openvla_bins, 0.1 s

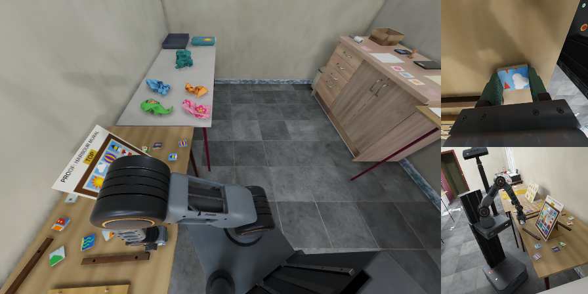R -263 389 628, 0 60 80, 99 -13 10, 48. Base. Camera 753, 0 -60 -80

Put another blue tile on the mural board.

128 125 124 128 128 128 117 128 128 128
